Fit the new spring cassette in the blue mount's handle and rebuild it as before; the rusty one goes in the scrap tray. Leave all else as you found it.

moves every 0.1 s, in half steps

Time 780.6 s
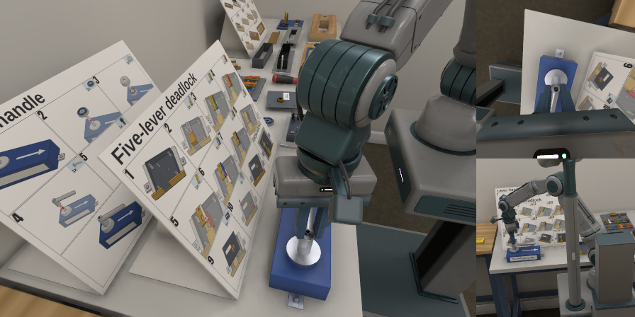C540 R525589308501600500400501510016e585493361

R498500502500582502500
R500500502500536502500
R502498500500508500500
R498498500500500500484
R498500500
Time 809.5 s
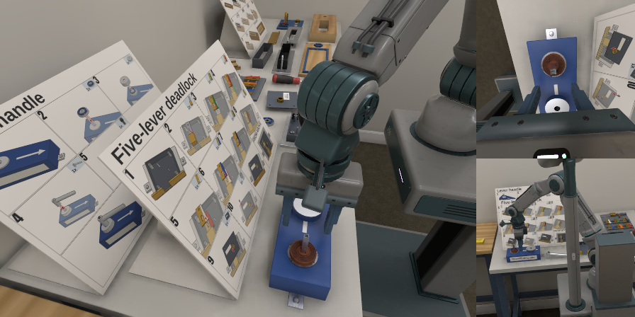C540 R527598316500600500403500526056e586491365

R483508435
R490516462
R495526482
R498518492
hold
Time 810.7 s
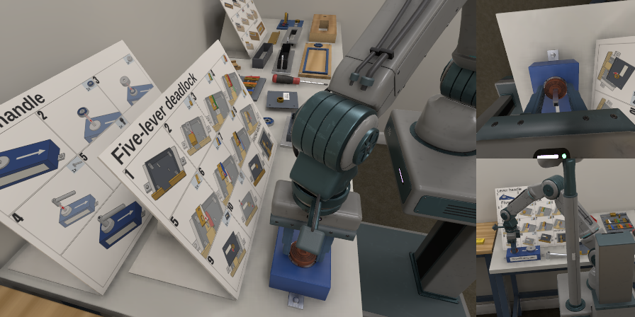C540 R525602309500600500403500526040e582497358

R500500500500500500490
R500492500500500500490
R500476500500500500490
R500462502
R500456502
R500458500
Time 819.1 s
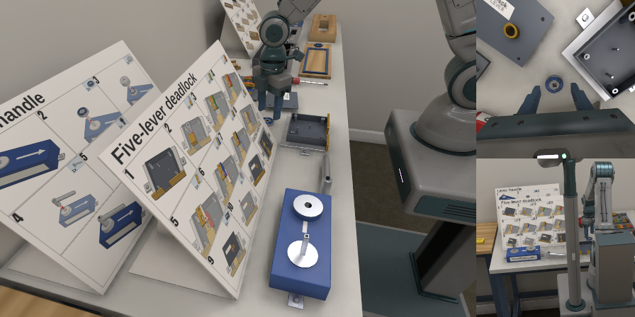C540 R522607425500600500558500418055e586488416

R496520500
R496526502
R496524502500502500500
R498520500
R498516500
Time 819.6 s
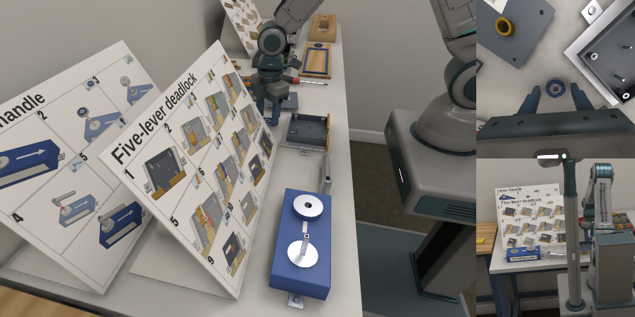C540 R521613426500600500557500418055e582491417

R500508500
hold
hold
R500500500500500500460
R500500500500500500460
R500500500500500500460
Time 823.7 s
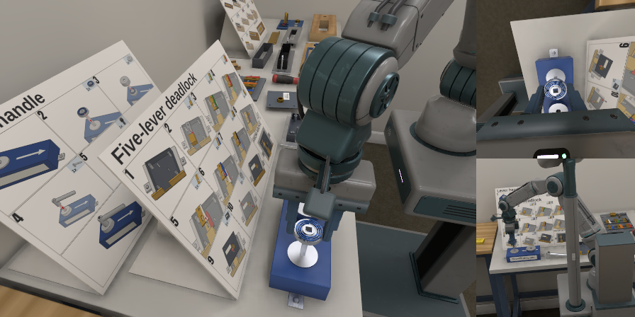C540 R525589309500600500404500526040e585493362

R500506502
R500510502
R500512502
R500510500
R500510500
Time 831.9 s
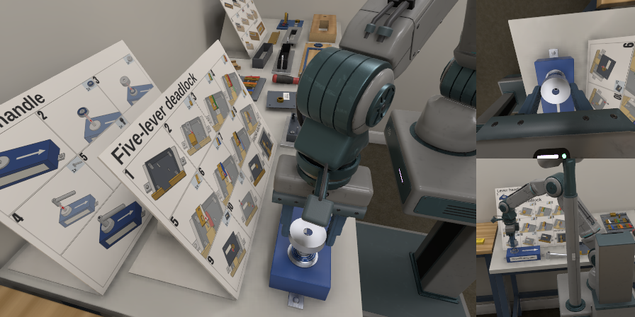C540 R525591309500600500404500526053e585494361

R500510500
R500510500
R500510500
R500510500
R500510502
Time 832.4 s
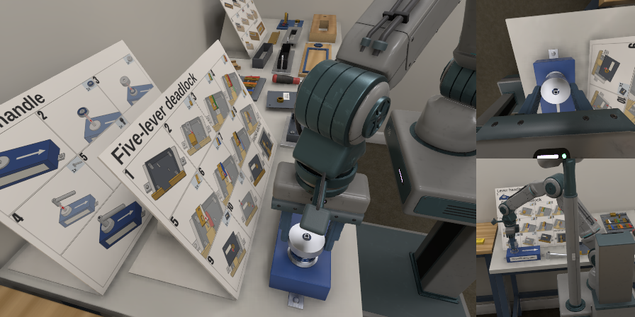C540 R525594309500600500404500526053e584495360

R500510502
R500508500e492504506
R500508500e492504506
R500510502e496502500
R502510500
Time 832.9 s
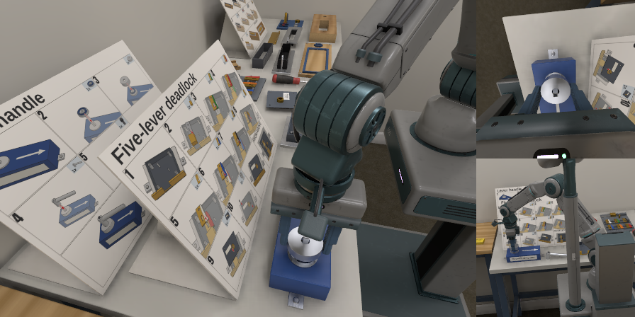C540 R525597309500600500404500526053e583495360

R502510500
R500510500
R500510500
R500510500
R500510502
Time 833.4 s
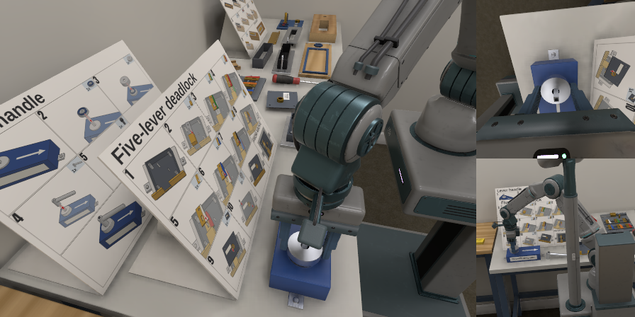C540 R525600309500600500404500526053e582496360

R500510502
R500510500
R500510500
R500510500
hold
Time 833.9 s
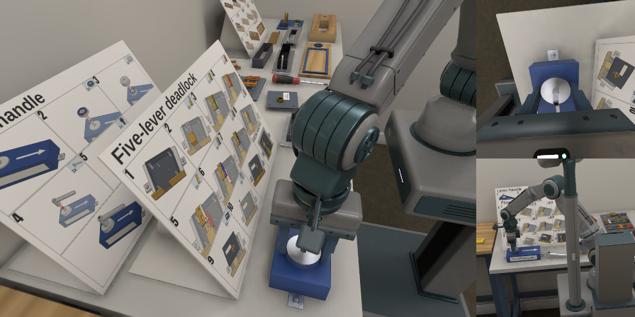C540 R525602309500600500404500526053e581497359

R500500500
hold
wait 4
R500500500500500500510
R500500500500500500509
hold
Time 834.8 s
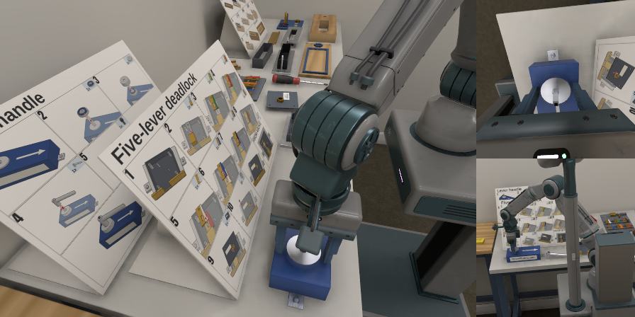C540 R525602309500600500404500526062e581497359

hold
R502496502
R502486502
R500478500
R500484500
R500494500
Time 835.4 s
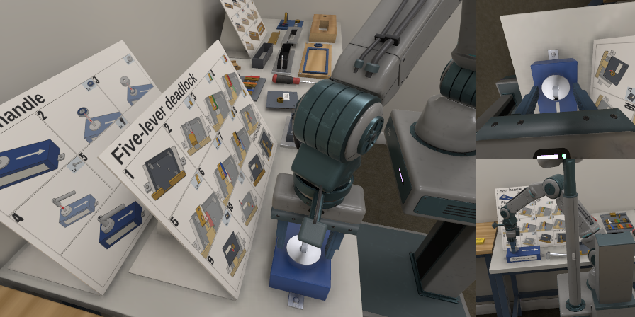C540 R525599309500600500404500526062e582496360

hold
hold
R500500500500500500460
hold
hold
hold
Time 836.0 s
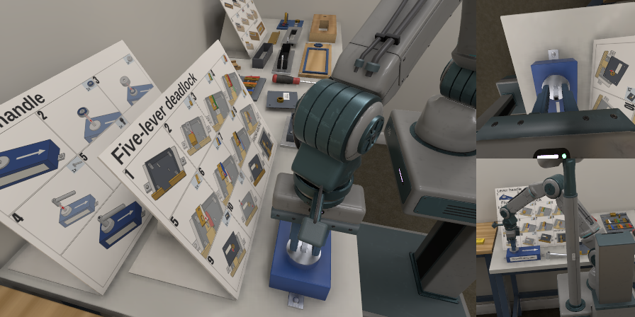C540 R525599309500600500404500526022e582496360

hold
R500506500
R500512500
R500514500
R500516500
R500518500
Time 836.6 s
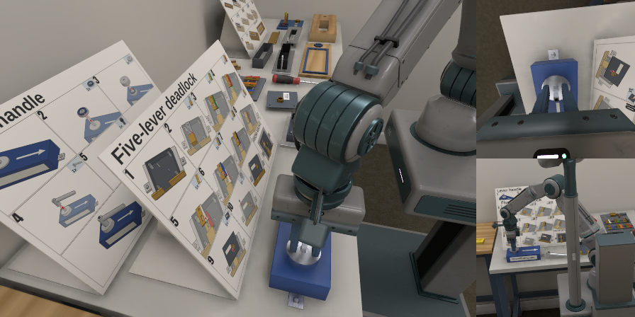C540 R525600309500600500404500526022e582496359

R500520500
hold
R500520500
hold
hold
R500488502
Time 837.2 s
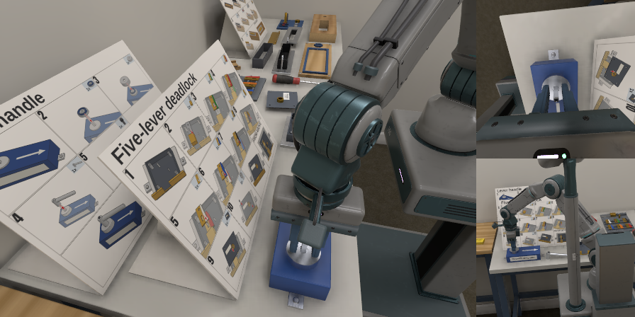C540 R525600309500600500404500526022e582497359

R502458504500500500512
R509432522496500502500
R522432547494500502500
R531460571492500502500
R538486584492500502500
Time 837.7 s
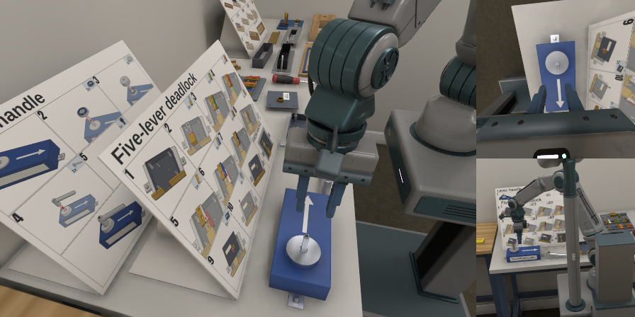C540 R530587320499600495404500526034e591487369

R542498592494500502500
R542500592494500502500
R542500592492500502500
R542500594492500502500
R542500594494500502500
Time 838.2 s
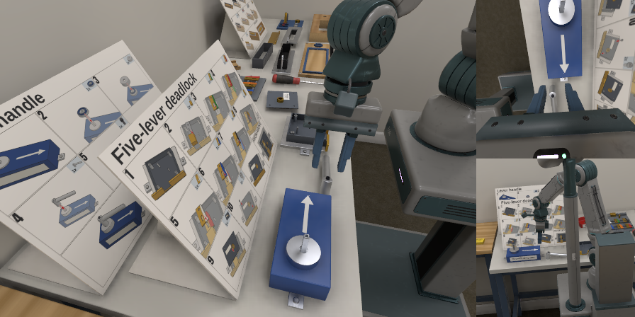C540 R541587345496599488404500526034e606478384

R540508588494500500500
R533534569494500500500
R522560549494500502500
R511564526496500502500
R504552508496500500500
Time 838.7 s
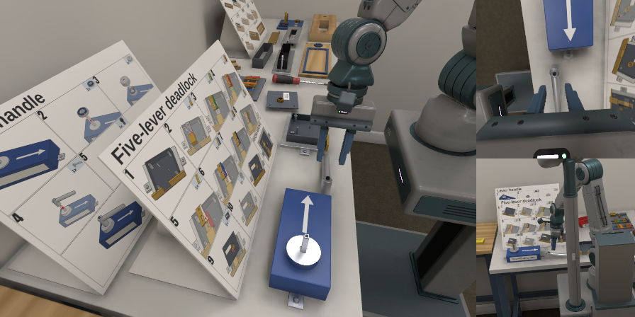C540 R548599359495598482404500527034e609476389

R502528500
R500510500
hold
hold
R498516496
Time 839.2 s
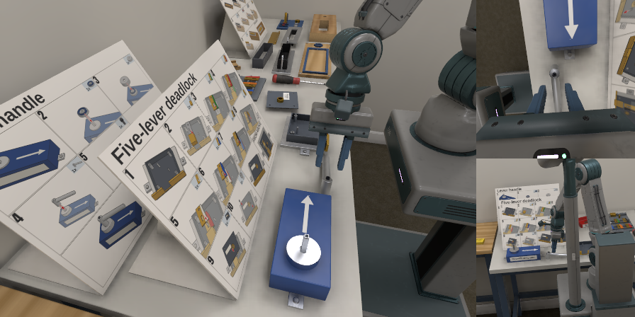C540 R547601359495598481404500527034e606477389

R498534492
R498542492
R500540494
R500530496
R498518496
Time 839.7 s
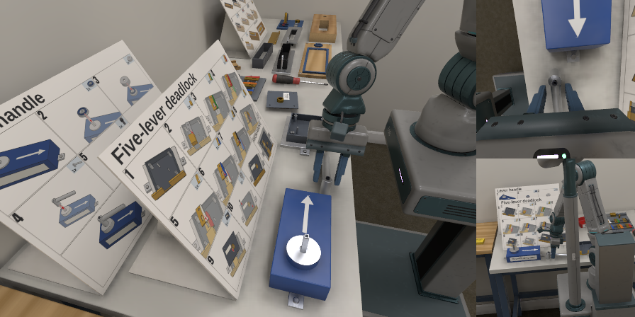C540 R547611357496598482404501527034e597480387

R500508498
hold
R500500500
hold
R500500500500500500466
hold
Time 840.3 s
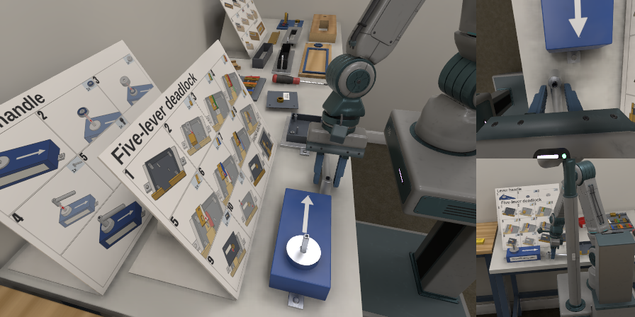C540 R547612357495598482404500527017e596481387

R500500500
hold
R500498500502500500500
R500488502510500498500
R502478504518500495500
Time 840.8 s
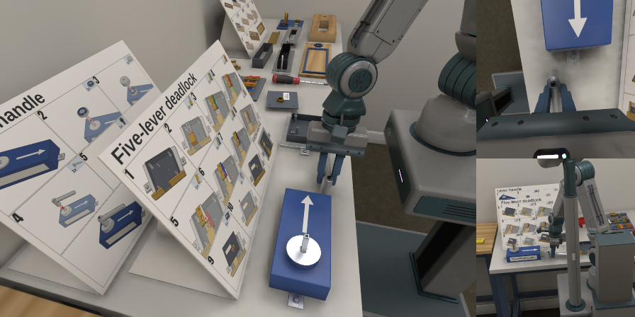C540 R547610357496599486404500527017e597481385

R502472506524500493500
R500466508524500495500
R500446504516500497500
R500424500
R496410494
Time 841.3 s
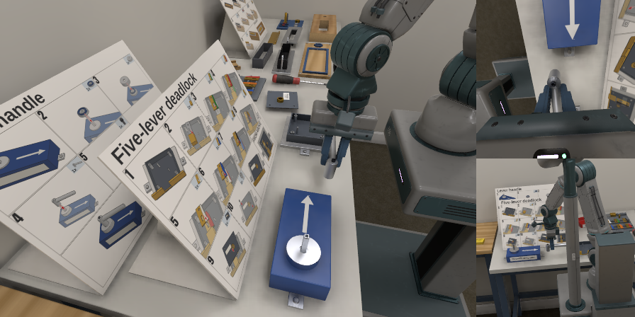C540 R547596358500600500404500527017e606478382

R489412482
R476434453
R465460426
R458484412
R458496410
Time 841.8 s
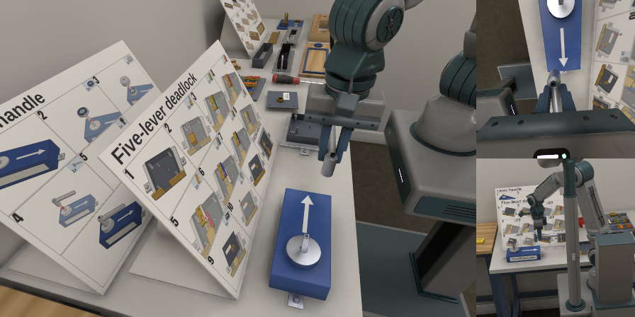C540 R539583342500600501404500526017e607478380

R458500410
R456498410
R456500412
R460502416
R471510437
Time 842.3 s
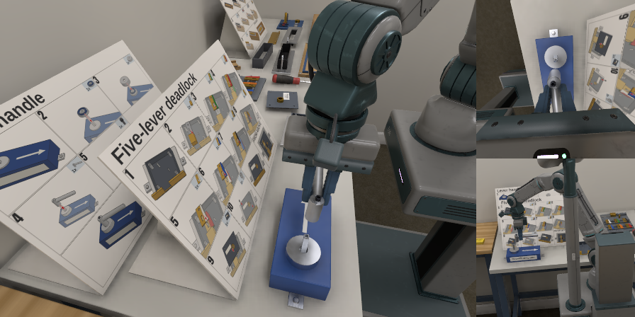C540 R528583318500600500404500526017e593486367

R482514459
R491510482
hold
hold
hold
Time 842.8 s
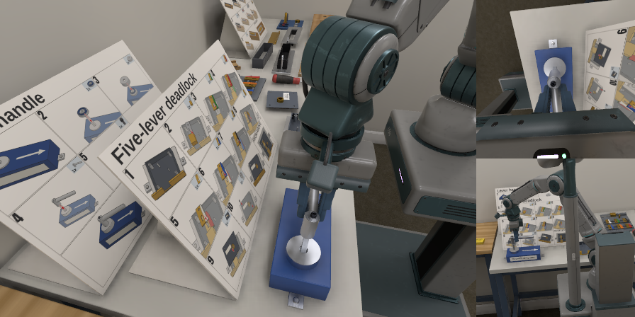C540 R526586314500600500404500526017e590490363

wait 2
R500500502498500498500
R502506500498500496500
R502510500498500496500
R500510500
R500508502500500498500
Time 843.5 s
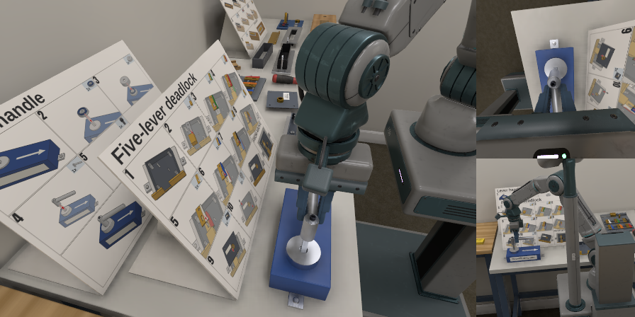C540 R527587314502600499404503526017e589490363

R500510502
R500510500
R500510500
R500508500
R500508502
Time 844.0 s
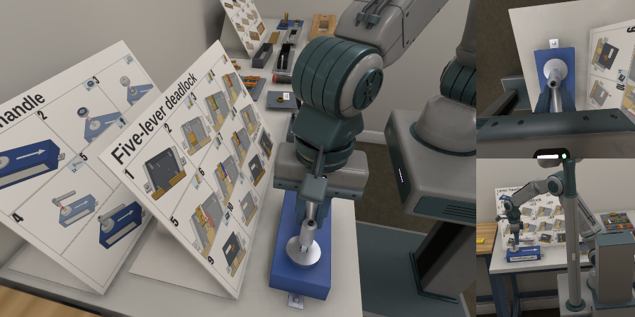C540 R526590314503600499404503526017e588491362

R500508502
R500510500
R500510500
R500510500
R500508500
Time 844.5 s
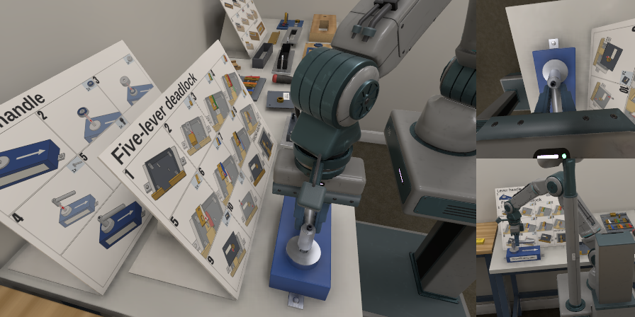C540 R526593314503600499404503526017e587492362

R500508500
R500510500
R500510500
R500510500
R500508500
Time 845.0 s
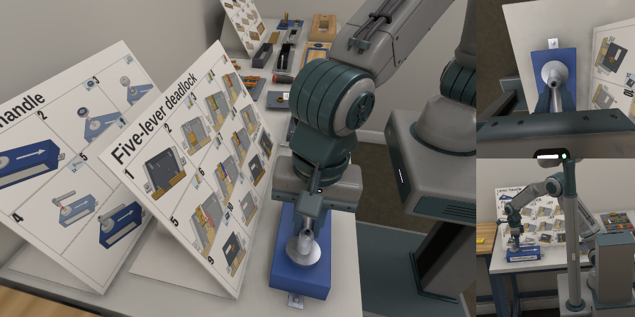C540 R526596314503600499404503526017e586493361

R500506500
hold
R500500500
hold
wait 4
R500500500500500500515
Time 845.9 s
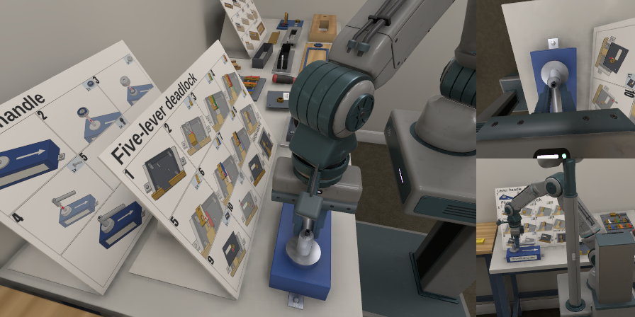C540 R526596314503600499404503526017e586493361

hold
hold
hold
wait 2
R498476496500500502500
R496454490502500504500
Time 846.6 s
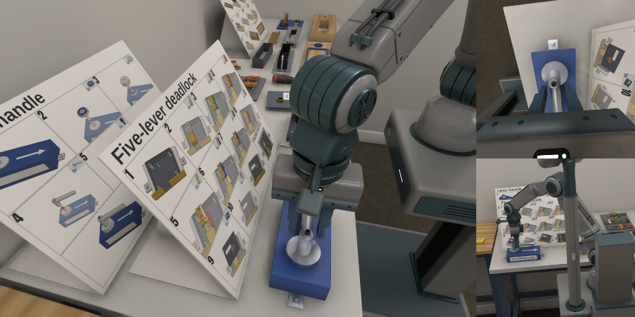C540 R526593314502600499404502526032e586493361

R495458478502500504500
R491478470502494504484
R493494478500458502500
R498498492500418500500
R498498502500398500500
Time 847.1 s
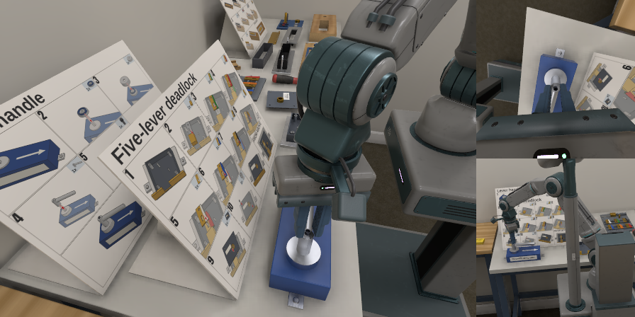C540 R525589309500600500401500486016e586493361

R500500500500394500500
R500500498500396500500
R500500500500396500500
R500500500500396500500
R502500500502396500500
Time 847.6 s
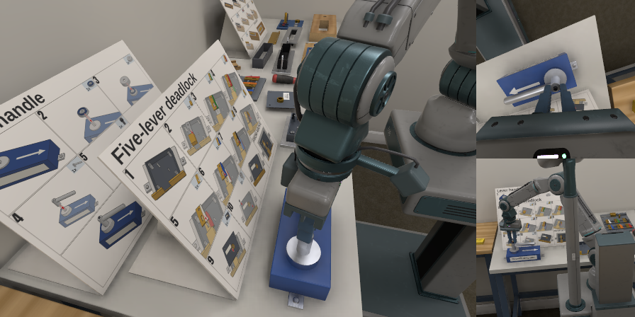C540 R525589309500600500457500410016e582494366

R502500500502396500500
R500500500500394500500
R498500502500394500500
R500500500500396500500e475510525
R502500500500396500500
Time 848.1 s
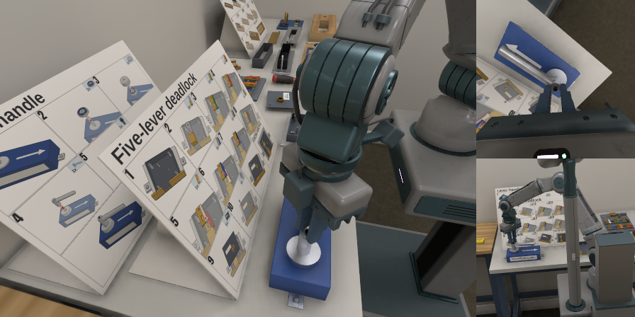C540 R525589309500600500552500415016e577495372

R500500500502396500500
R500500500502396500500
R500500500500396500500
R500500502500396500500
R500498500500396500500
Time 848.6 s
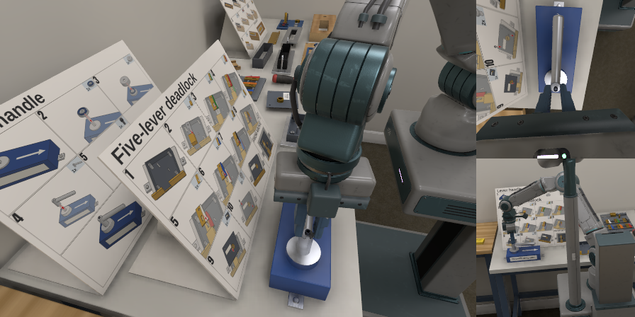C540 R525589309500600500600500496016e571498378

R500500498500396500500
R500500500500396500500e473520523
R502500500502394500500
R500500500500394502500
R500500500500396500500
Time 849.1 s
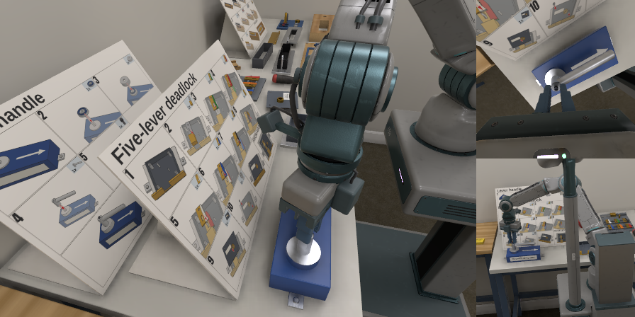C540 R525589309500600500558500581016e565503383

R500500502500396500500
R500500500500396500500
R500500498500396500500e475528519
R500500500500396502500
R500500500500402502500
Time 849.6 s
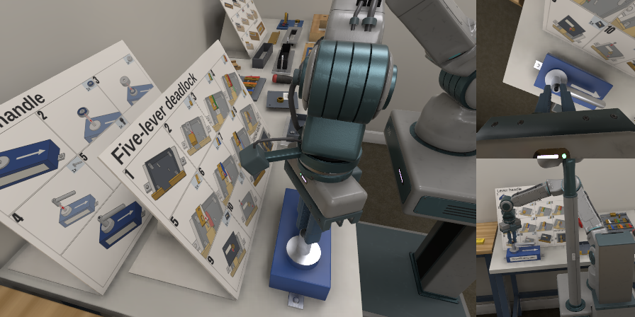C540 R525589309500600500466500594016e559510388

R502498500502440500500
R500500500500480500500
R500502500500496500500
R500500502500500500484
hold
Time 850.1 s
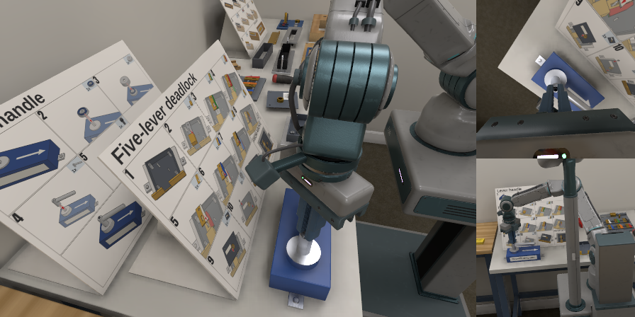C540 R525589309500600500449500586007e557511389

hold
hold
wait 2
R502500498500542500500e504494496
R502500500500586500500
R502500500498602500500
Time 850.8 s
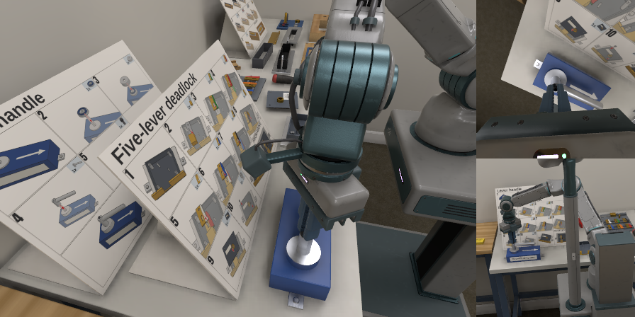C540 R525589309500600500479500598006e559510388

R502500500498604500500
R502500500500604498500
R500500498500604498500
R500500498500604500500
R500500498500602500500
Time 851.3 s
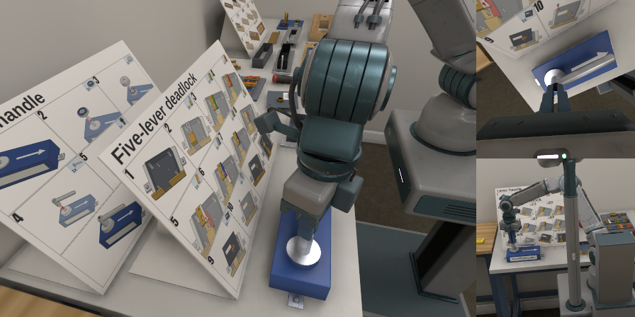C540 R525589309500600500569500572006e565503383

R500500498498602500500e521484483
R500500498498604500500
R500500498498604500500
R500500500500604500500
R500502500500604500500
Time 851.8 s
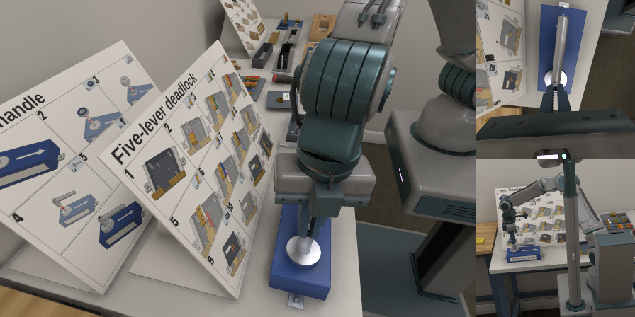C540 R525589309500600500599500484006e571498377

R500502500500602500500
R500502500500602500500
R500502500500604500500
R500502500498604500500e515492485
R500502500500604500500
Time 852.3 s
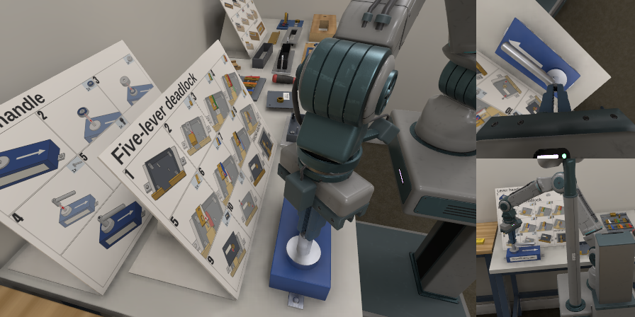C540 R525589309500600500542500409006e577495372

R500502500500604500500
R500502500500604500500
R498502502500602500500
R498502502500602500500
R498502502500604500500
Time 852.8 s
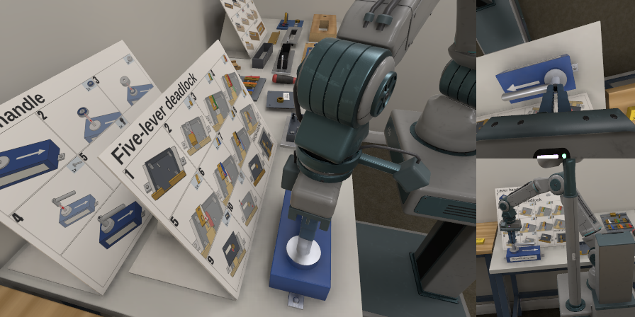C540 R525589309501600500449500414006e582494366

R498502502500604502500
R500502502500604502500
R500502502500604500500
R500502502500604500500
R500502502500596500500
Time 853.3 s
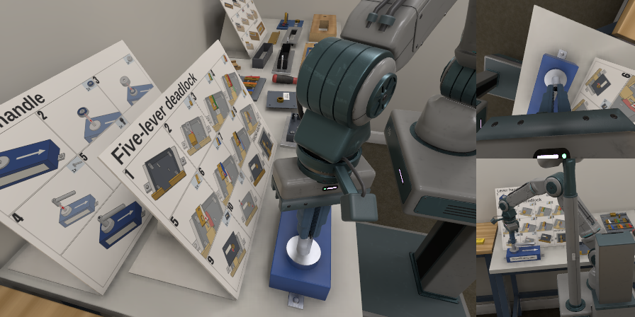C540 R525589308500600500400500495006e586493360

R500502504500560500500
hold
hold
hold
R500500502500500500500
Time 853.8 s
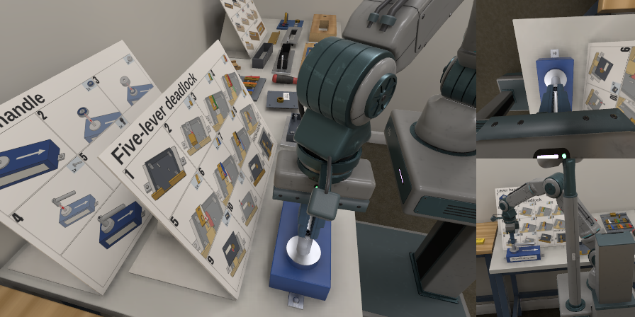C540 R525589308500600499402500521006e588493359

hold
hold
hold
R500500500500500500500
hold
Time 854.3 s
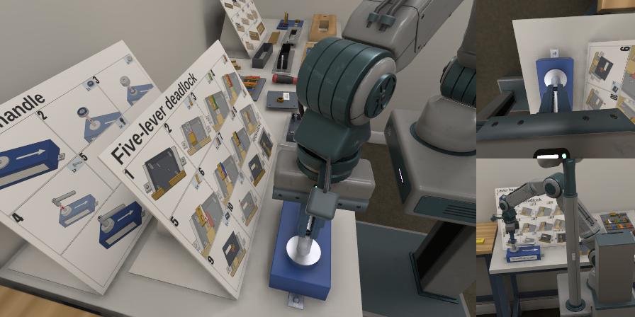C540 R525589308500600499403500523006e588493359

hold
hold
R500500502500500500510
hold
R500500500
hold
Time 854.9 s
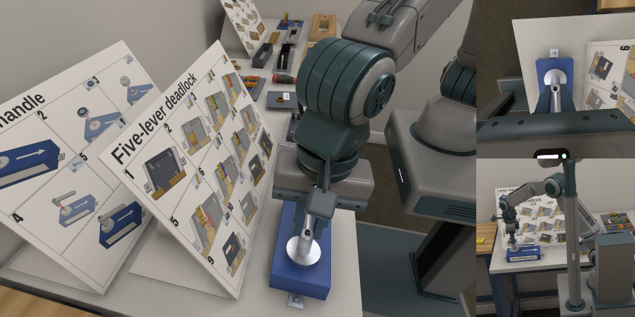C540 R525589309500600499403500523016e588493359

R500500500500488500500
R500500502502446500500
R500500502502408500500
R500500502500392500500
R500500502500390500500
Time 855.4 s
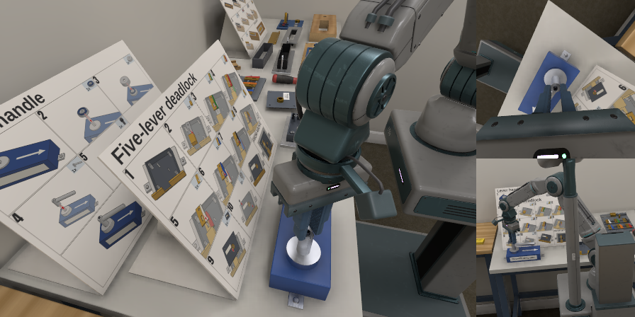C540 R525589309500600500410500456016e585493362

R500500500500390500500
R500500498500390500500
R500500500500390500500
R500500500502390500500
R502500500502390500500
